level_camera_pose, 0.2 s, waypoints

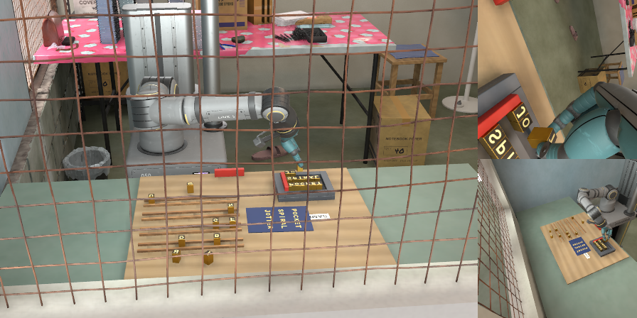R 148 669 1298, 46 88 -13, -7 18 98, 5, tips 13 27 104, 14 50 105, 6 38 52. Base. Camera 743, 0 45 89, 100 1 0
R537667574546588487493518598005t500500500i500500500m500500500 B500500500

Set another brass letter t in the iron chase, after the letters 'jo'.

R537669575547588488493517598000t501513496i502488496m500499501
